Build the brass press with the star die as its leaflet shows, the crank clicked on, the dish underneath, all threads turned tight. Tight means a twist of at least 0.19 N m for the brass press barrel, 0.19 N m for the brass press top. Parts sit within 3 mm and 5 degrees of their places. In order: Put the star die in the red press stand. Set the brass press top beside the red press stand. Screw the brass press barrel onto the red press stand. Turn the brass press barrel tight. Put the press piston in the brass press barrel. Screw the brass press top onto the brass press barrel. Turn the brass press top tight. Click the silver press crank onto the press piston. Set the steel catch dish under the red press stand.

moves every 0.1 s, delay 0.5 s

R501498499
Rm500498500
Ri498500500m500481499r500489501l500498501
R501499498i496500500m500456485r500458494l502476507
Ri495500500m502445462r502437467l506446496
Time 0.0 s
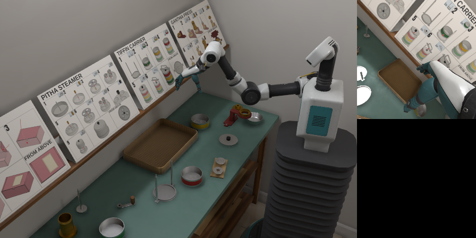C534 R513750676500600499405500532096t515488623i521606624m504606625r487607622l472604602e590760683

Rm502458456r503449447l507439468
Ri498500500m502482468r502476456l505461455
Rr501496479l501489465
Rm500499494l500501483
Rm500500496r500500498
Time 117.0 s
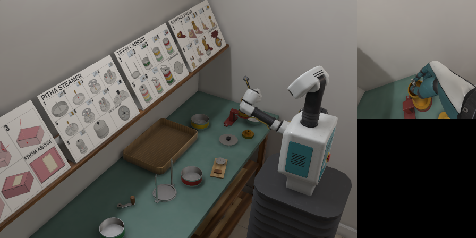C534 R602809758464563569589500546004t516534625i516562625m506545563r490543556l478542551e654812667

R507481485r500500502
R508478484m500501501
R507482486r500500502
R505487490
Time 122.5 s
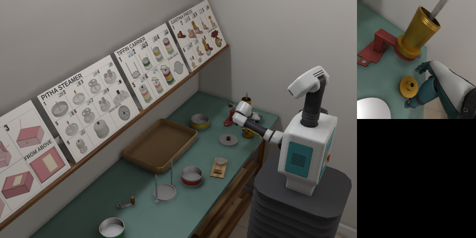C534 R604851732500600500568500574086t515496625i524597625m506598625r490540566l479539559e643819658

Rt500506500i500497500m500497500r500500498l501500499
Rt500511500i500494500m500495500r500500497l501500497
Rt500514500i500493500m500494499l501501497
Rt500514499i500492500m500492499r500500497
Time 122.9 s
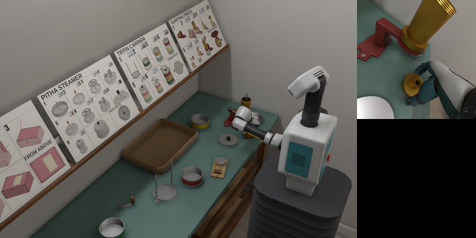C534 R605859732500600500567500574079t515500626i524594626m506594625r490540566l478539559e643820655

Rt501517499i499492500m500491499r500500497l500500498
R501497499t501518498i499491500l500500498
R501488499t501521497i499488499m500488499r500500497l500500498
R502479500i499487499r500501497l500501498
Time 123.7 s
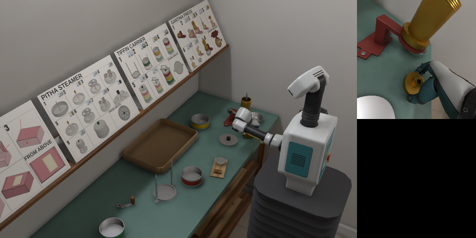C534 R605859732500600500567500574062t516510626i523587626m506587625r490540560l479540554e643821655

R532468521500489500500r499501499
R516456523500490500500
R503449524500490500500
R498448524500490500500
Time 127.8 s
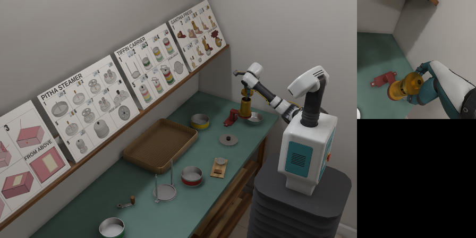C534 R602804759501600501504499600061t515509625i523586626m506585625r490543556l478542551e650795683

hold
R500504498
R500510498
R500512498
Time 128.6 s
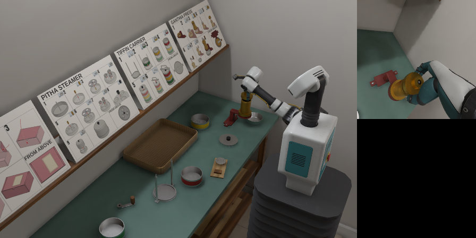C534 R602810759502600501504499600061t515509625i523586626m506585625r490543556l478542551e651797682

hold
R501499498
hold
R501498498501503500500
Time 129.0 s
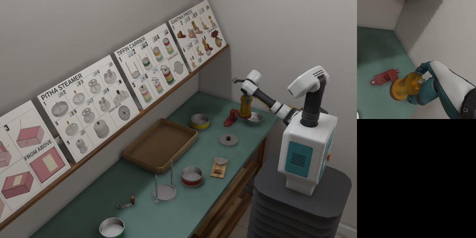C534 R602814759502600501504499600061t515509625i524586626m506585625r490543556l478542551e652799680

R501499498501518500500t501522497
R501499499501533500500
R500498498501541500500t501521498i499489500m500490498
R501498498501543500500
R501498499501543500500
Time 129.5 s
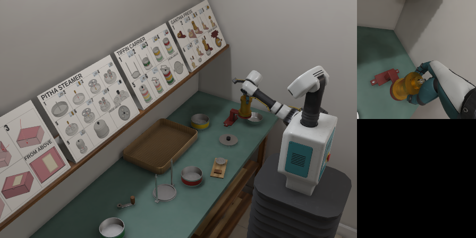C534 R602815759502600501504499600061t515509625i524586626m506585625r490543556l478542551e652799680

R501498498502542500500t500521498i499491500
R501498498502540500500m500491499
R501499499501536500500t501519498i499492499m500492498
R502499498500515499500t501509500i499497500m500496500
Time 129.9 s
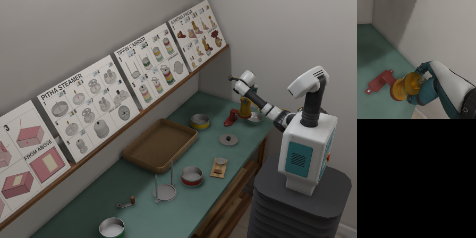C534 R602815759502600501544498590061t516509625i524586626m506585625r490543556l478542551e636800678

R502499498500485499500t501500500i500501500m500501500
R502499499500468499500t500497500i500503500m500502500
R502499499500457499500t500496500i500504500m500505500
R501499499499449499500t499495500i500505500m500507500r500498502l500499501
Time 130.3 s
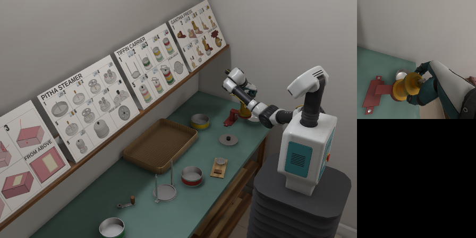C534 R602815759501600501588498547062t515508625i524585626m506584625r490543556l478542551e618791679

R501498498499445500500t499495500i500504500r500498506l501498505
R500497498499444500500t499498500r500498505l500499504
R499497498499443499500i500502500r500501505l500499503
R498498498499443499500r500500505l500500502
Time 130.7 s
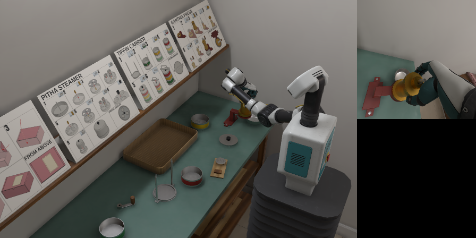C534 R602815759502600501584497554065t516506625i524586626m506586625r490543556l478542551e619792679

R498498497499445500500
R498497496498448501500r500499503l501500502
R498497496498452501500
R498497498499456501500l500500502
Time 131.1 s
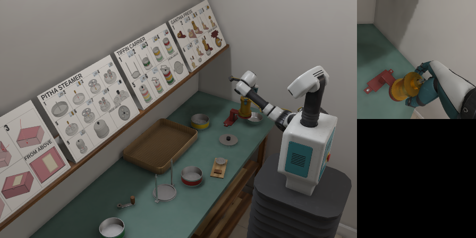C534 R603815760502600501523498597077t515500625i524592626m506592625r490540560l478540555e645800679

R498497499499461501500l500500502
R499497499499462500500
R499498499499462500500
R499498499500461500500l501499501
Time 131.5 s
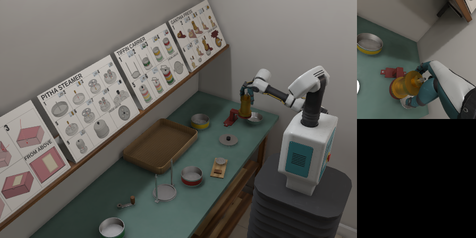C534 R603815759503600501447501585077t515501625i524593626m506592625r490540565l478540557e673785685

R499498498500466500500
R499498497500475500500
R500498497500481500500
R501498498500482499500
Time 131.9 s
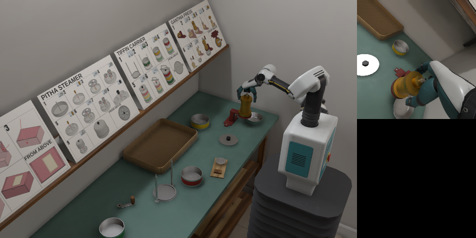C534 R603815759503600501408502539077t515501625i524593626m506592625r490540566l478540559e672779688

R501498498500482499500
R501498498500483499500
R501498497500487500500t500508500i500491500m500489501
R500498496500495500500t500510500i500490500m500488501
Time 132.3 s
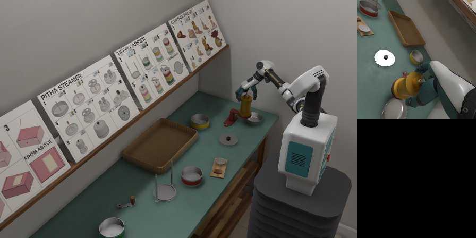C534 R602815759502600501400502491077t515501625i524593626m506592625r490540566l479539560e655780691

R502498497501505499500t500509499i500491499m500488500
R503498498501515499500t500500499i500502500m500499500
R503498498501521500500t500505500i499500500m500497499r500500499l500500499
R503498498501522501500t501514500i499495500m500492498r500500497l500500497
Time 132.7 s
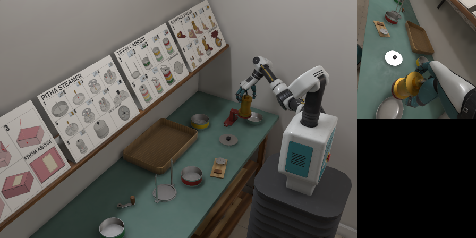C534 R602815760502600501406502465077t515501625i524593626m506592625r490540566l479539560e640772694

R502498497501522501500t501520499i499489500m500487498l501500497
R501498498500526500500r500500497
R501498498500533500500t501520498i499487499m500484497r500500497l501501497
R502498498501538501500t502520498i499488499
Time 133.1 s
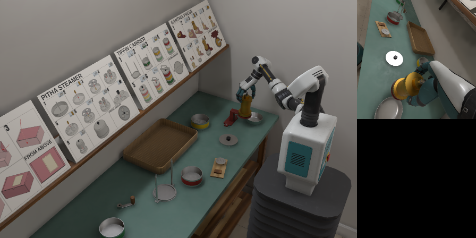C534 R601815759502600501405503469064t515506624i524586625m506586626r490540566l479539560e642775693

R502498498501539501500r500500497l500500498
R501498498501539501500r500501497l500500498
R501498498501538501500
R501498498502541501500
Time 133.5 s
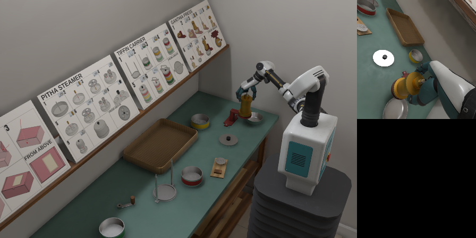C534 R602815759503600501400503503062t515509625i524586626m507587625r490540563l479539557e659780690

R501498498502547501500t500519498r500501498l500501498
R501498498502551501500
R501498499502554501500
R501498499502555501500t499520498r499501499l500501499
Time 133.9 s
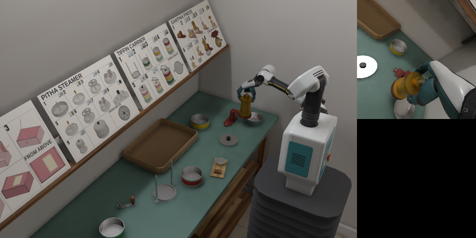C534 R602815759503600501417502556062t515510625i524586625m507586625r490540560l479539554e674779687

R502497498502555500500
R502497498502555499500
R502497498503555499500
R502497498503550499500t498522498i499490500m499487498r500501499
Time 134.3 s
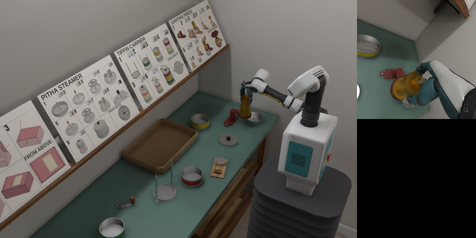C534 R602815759502600501470500595062t517509625i525586625m507586625r490541557l479540552e665792683

R502497498502544499500
R502497498502539499500t499521498i499491500m499488498
R502497497502518498500t500510500i499496500m500494499
R502497497501487498500t501500500i500500499m500500499r500499500
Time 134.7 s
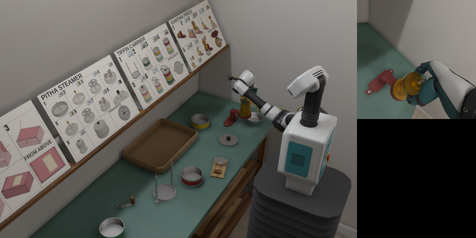C534 R602815759501600500550500587062t517508624i525585625m507585625r490542556l478541551e634800678

R503497498500467499500t501497500i500502500m500502500
R503498499500456499500t499495500i500504500m500504500
R502499499500449499500t498494500i500507500m500508500r500499502l500499502
R501499499500445499500i499505500m500506500r500499506l501498505
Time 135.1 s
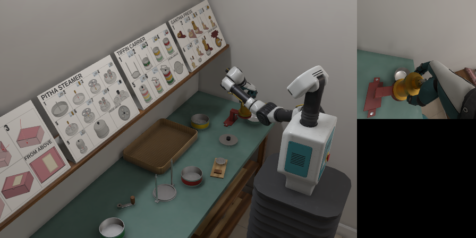C534 R602815759501600500593499536062t515508624i525585626m507585626r490543556l478541551e614787680

R500498500499444499500t499498500r500499505l500499504
R500497499499444500500
R499497498499443500500r500500502l500500502
R498497497499445500500r500500502
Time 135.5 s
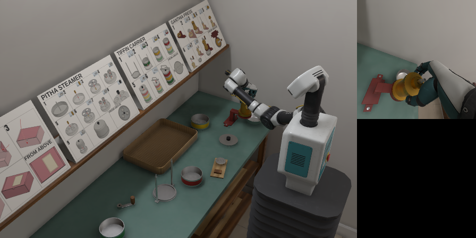C534 R602815759502600501574498567068t517505625i525588626m507587626r490542556l478541551e624796678

R498497497498449500500r500500502
R498497497498453501500r500500502l501500502
R499497498499458501500r500500502
R500497499499460501500r500500502
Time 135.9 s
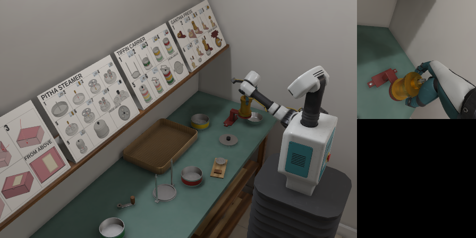C534 R603815760503600501502498600077t515501625i524593626m507593626r490540561l478540555e653799680

R500497500499461500500r500500502l500500501
R499498500499462500500l500500501
R499498499500461500500
R499498498500466500500
